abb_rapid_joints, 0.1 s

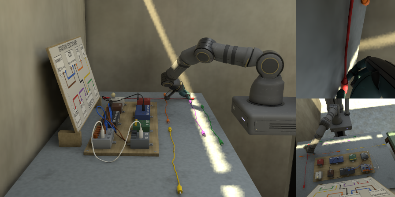R joints 16 75 -37 67 -24 62 56, 315 -407 3, -77 1 -63, -2 -100 0, 12, tips 14 22 90, 14 57 92, 5 37 62. Torso joints 521. Base. Camera 536 1353 470, 1 -97 -26, -100 -1 1
MoveAbsJ [15.8,75.0,-36.9,67.1,-24.4,62.1,55.5], vmax, fine, tool0;
g_MoveTo 12.4;
Set_thumb [14.3,21.9,90.3];
Set_index [14.4,57.2,91.6];
Set_middle [5.2,36.6,62.0];
Set_torso [521.0];
Set_base [0.0,0.0,0.0];

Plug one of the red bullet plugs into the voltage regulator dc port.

MoveAbsJ [15.8,74.9,-37.0,67.2,-24.4,62.0,55.5], vmax, fine, tool0;
g_MoveTo 5.2;
Set_thumb [14.3,26.9,90.3];
Set_index [14.4,52.0,91.7];
Set_middle [5.2,36.6,62.1];
